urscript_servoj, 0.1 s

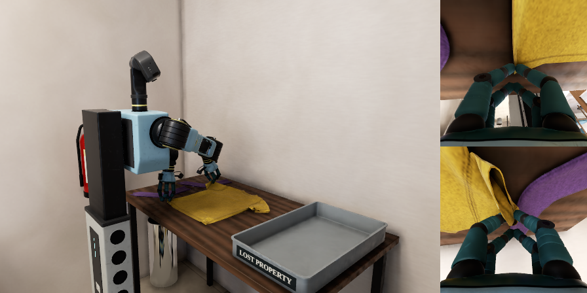R joints 67 -15 -87 47 48 -62 -23, 563 155 55, 43 17 -89, -8 99 15, 0, tips 19 -10 132, 19 6 132, -19 5 132, -19 -5 132. L joints 68 48 -106 137 -113 73 2, 213 102 36, -20 -11 -97, 2 -99 11, 0, tips 18 10 131, 19 -5 132, -19 -5 131, -19 5 131. Torso joints 737. Base. Camera -483 -1154 562, 63 75 -18, 77 -64 0
servoj([1.1774, -0.2615, -1.5235, 0.8229, 0.8323, -1.0818, -0.3992]) # right
rq_move(255) # right
set_thumb([0.019, -0.010, 0.132]) # right
set_index([0.019, 0.006, 0.132]) # right
set_middle([-0.019, 0.005, 0.132]) # right
set_ring([-0.019, -0.005, 0.132]) # right
servoj([1.1797, 0.8405, -1.8550, 2.3931, -1.9759, 1.2751, 0.0409]) # left
rq_move(255) # left
set_thumb([0.018, 0.010, 0.131]) # left
set_index([0.019, -0.005, 0.132]) # left
set_middle([-0.019, -0.005, 0.131]) # left
set_ring([-0.019, 0.005, 0.131]) # left
set_torso([0.737])
set_base([0.000, 0.000, 0.0000])

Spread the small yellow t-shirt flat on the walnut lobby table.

servoj([1.1746, -0.2845, -1.5255, 0.7962, 0.8219, -1.0670, -0.3963]) # right
set_thumb([0.019, 0.008, 0.123]) # right
set_index([0.019, -0.021, 0.116]) # right
set_middle([-0.019, -0.021, 0.116]) # right
set_ring([-0.019, 0.021, 0.116]) # right
servoj([1.1854, 0.8818, -1.8600, 2.4068, -1.9713, 1.2736, 0.0117]) # left
set_thumb([0.018, -0.007, 0.123]) # left
set_index([0.019, 0.022, 0.116]) # left
set_middle([-0.019, 0.018, 0.117]) # left
set_ring([-0.019, -0.018, 0.117]) # left
set_base([0.000, 0.000, -0.0001])
